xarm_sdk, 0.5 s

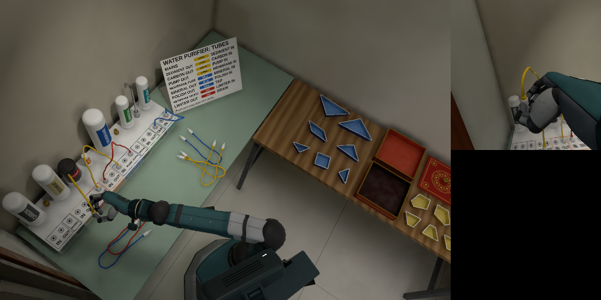R 435 427 420, 14 86 -49, 96 1 29, 0, tips 21 34 107, 19 58 108, 6 35 94. Base. Camera -12 351 1580, 32 -33 -89, -56 -82 11
arm.set_servo_cartesian([435.2, 427.1, 420.4, 149.4, -55.4, 116.3])
arm.set_gripper_position(0)
arm.move_thumb(20.6, 34.3, 106.5)
arm.move_index(18.5, 58.4, 108.2)
arm.move_middle(5.8, 34.8, 93.7)
base.move(0.0, 0.0, 0.0)

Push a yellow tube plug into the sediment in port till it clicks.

arm.set_servo_cartesian([435.2, 427.1, 420.5, 149.3, -55.4, 116.2])
arm.move_thumb(20.0, 49.3, 97.7)
arm.move_index(21.6, 43.3, 97.9)
arm.move_middle(5.7, 35.6, 95.4)
